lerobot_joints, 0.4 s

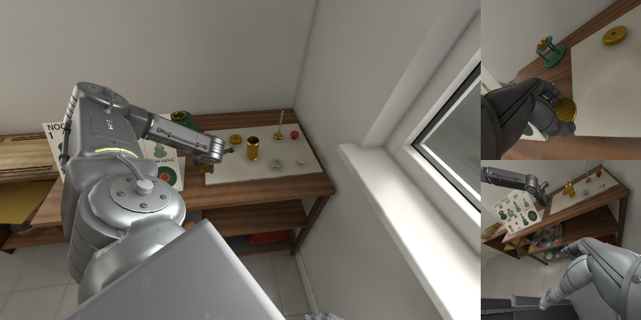R joints 7 47 -41 136 83 -67 40, 204 -28 1015, -79 44 -42, 60 70 -39, 81, tips 13 -10 103, 18 89 104, 3 89 105, -11 90 102, -24 88 86. L joints 56 88 -98 106 38 -70 129, 336 547 898, 0 0 -100, -7 -100 0, 45, tips 13 -11 104, 18 -69 105, 3 -69 105, -10 -63 102, -23 -64 92. Torso joints 833. Base. Head 50 47. Camera 103 63 1502, 43 52 -73, 77 -64 0
{"right_j1.pos": 7.4, "right_j2.pos": 46.7, "right_j3.pos": -41.1, "right_j4.pos": 135.9, "right_j5.pos": 83.1, "right_j6.pos": -67.2, "right_j7.pos": 39.8, "right_grip.pos": 100, "right_thumb_x.pos": 12.6, "right_thumb_y.pos": -10.3, "right_thumb_z.pos": 103.3, "right_index_x.pos": 17.7, "right_index_y.pos": 89.0, "right_index_z.pos": 104.3, "right_middle_x.pos": 3.3, "right_middle_y.pos": 89.5, "right_middle_z.pos": 105.3, "right_ring_x.pos": -10.5, "right_ring_y.pos": 89.9, "right_ring_z.pos": 102.2, "right_little_x.pos": -23.6, "right_little_y.pos": 87.9, "right_little_z.pos": 85.8, "left_j1.pos": 55.9, "left_j2.pos": 87.7, "left_j3.pos": -97.6, "left_j4.pos": 106.2, "left_j5.pos": 37.5, "left_j6.pos": -69.7, "left_j7.pos": 129.2, "left_grip.pos": 56, "left_thumb_x.pos": 13.2, "left_thumb_y.pos": -11.0, "left_thumb_z.pos": 104.3, "left_index_x.pos": 18.0, "left_index_y.pos": -69.2, "left_index_z.pos": 105.2, "left_middle_x.pos": 2.8, "left_middle_y.pos": -69.0, "left_middle_z.pos": 105.2, "left_ring_x.pos": -10.4, "left_ring_y.pos": -63.2, "left_ring_z.pos": 101.9, "left_little_x.pos": -22.9, "left_little_y.pos": -64.4, "left_little_z.pos": 91.8, "t1.pos": 832.8, "forward.pos": 0.0, "left.pos": 0.0, "turn_left.pos": 0.0, "pan.pos": 50.4, "tilt.pos": 47.2}

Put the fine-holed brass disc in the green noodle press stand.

{"right_j1.pos": 7.4, "right_j2.pos": 46.7, "right_j3.pos": -41.1, "right_j4.pos": 136.0, "right_j5.pos": 83.1, "right_j6.pos": -67.2, "right_j7.pos": 39.8, "right_grip.pos": 100, "right_thumb_x.pos": 12.5, "right_thumb_y.pos": -10.3, "right_thumb_z.pos": 103.3, "right_index_x.pos": 17.8, "right_index_y.pos": 89.0, "right_index_z.pos": 104.3, "right_middle_x.pos": 3.3, "right_middle_y.pos": 89.5, "right_middle_z.pos": 105.3, "right_ring_x.pos": -10.6, "right_ring_y.pos": 89.9, "right_ring_z.pos": 102.2, "right_little_x.pos": -23.7, "right_little_y.pos": 87.8, "right_little_z.pos": 85.8, "left_j1.pos": 58.9, "left_j2.pos": 94.7, "left_j3.pos": -92.9, "left_j4.pos": 106.5, "left_j5.pos": 38.0, "left_j6.pos": -59.4, "left_j7.pos": 105.9, "left_grip.pos": 38, "left_thumb_x.pos": 13.8, "left_thumb_y.pos": -23.4, "left_thumb_z.pos": 103.0, "left_index_x.pos": 17.6, "left_index_y.pos": -60.5, "left_index_z.pos": 104.5, "left_middle_x.pos": 3.0, "left_middle_y.pos": -63.4, "left_middle_z.pos": 104.3, "left_ring_x.pos": -10.5, "left_ring_y.pos": -63.4, "left_ring_z.pos": 101.8, "left_little_x.pos": -22.8, "left_little_y.pos": -64.2, "left_little_z.pos": 91.8, "t1.pos": 832.8, "forward.pos": -0.1, "left.pos": 0.0, "turn_left.pos": 0.0, "pan.pos": 50.3, "tilt.pos": 47.1}
